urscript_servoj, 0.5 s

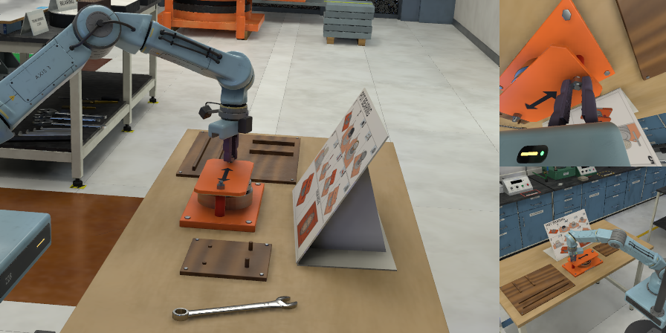R joints -55 52 -36 70 7 80 19, 567 374 87, 1 -1 -100, 40 92 0, 16. Torso joints 459. Base. Camera 771 -1450 641, -8 95 -30, 99 10 4
servoj([-0.9547, 0.8989, -0.6352, 1.2192, 0.1176, 1.3916, 0.3326])
rq_move(199)
set_torso([0.459])
set_base([0.000, 0.000, 0.0000])

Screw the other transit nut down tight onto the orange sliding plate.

servoj([-1.0706, 1.0023, -0.9537, 1.2268, 0.3417, 1.5250, 1.2687])
rq_move(255)
